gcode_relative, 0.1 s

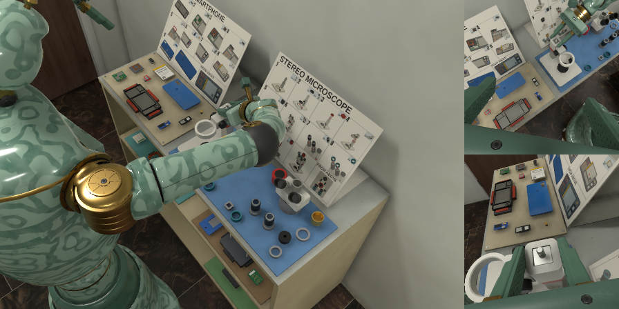R 594 -81 171, 20 80 -57, 97 -24 0, 40. L 453 175 496, 40 -46 -80, -85 -50 -14, 110. Base. Camera -123 -657 1139, 48 37 -80, 61 -79 0

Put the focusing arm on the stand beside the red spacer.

T1 G91 G1 X-0.2 Y0.1 Z-0.9 A0.0 B0.0 C0.0 S49.9
